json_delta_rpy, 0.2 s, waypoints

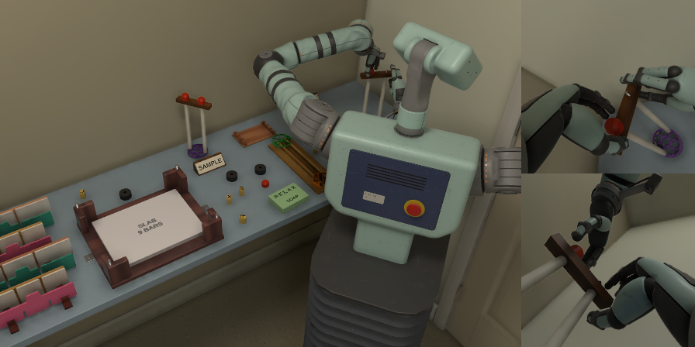R 606 134 198, 90 44 2, -5 6 100, 26, tips 12 13 105, 13 66 105, 6 37 62. L 573 197 218, 6 -5 -100, -99 13 -6, 38, tips 13 -14 104, 20 -64 105, 6 -65 105. Base. Camera -1104 -79 1221, 70 28 -66, 37 -93 0

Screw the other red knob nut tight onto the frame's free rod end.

{"right": {"position": {"x": -5.0, "y": -2.5, "z": 0.0}, "grip": 0.41, "thumb": {"thumb_x": 0.0, "thumb_y": -4.9, "thumb_z": 0.0}, "index": {"index_x": 0.0, "index_y": 3.9, "index_z": 0.0}, "middle": {"middle_x": 0.0, "middle_y": 0.1, "middle_z": -0.5}}, "left": {"position": {"x": -1.0, "y": 2.0, "z": 25.5}, "rotation": {"roll": 0.3, "pitch": 0.1, "yaw": -0.2}, "thumb": {"thumb_x": -0.2, "thumb_y": 0.2, "thumb_z": 0.0}, "index": {"index_x": 0.0, "index_y": -0.2, "index_z": 0.0}, "middle": {"middle_x": 0.0, "middle_y": -0.1, "middle_z": 0.0}}, "base": {"forward": 0.0, "left": -0.1, "turn_left": 0.0}}
